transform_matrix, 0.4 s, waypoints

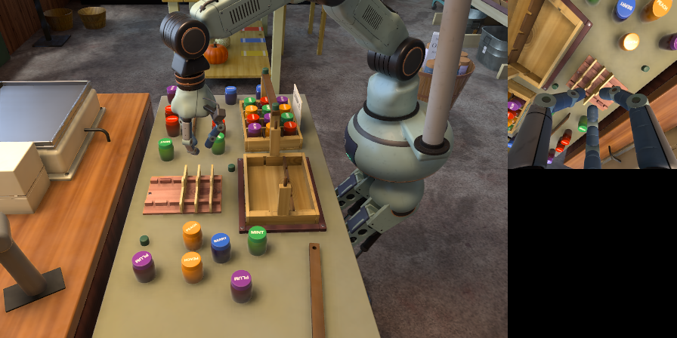R 508 334 198, -3 0 -100, 98 21 -3, 25, tips 0 -21 146, 18 10 146, -17 10 146. Base. Camera 397 1070 715, -2 -78 -63, -100 1 1
matrix: -0.211 0.977 -0.031 0.508 0.977 0.211 -0.001 0.334 0.005 -0.030 -1.000 0.198; gripper: 0.025; thumb: 0.000 -0.021 0.146; index: 0.018 0.010 0.146; middle: -0.017 0.010 0.146
base: 0.000 0.000 0.000

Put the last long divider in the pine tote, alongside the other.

matrix: -0.211 0.977 -0.030 0.507 0.977 0.211 -0.001 0.334 0.006 -0.029 -1.000 0.199; middle: -0.017 0.010 0.147
base: 0.042 -0.003 0.031
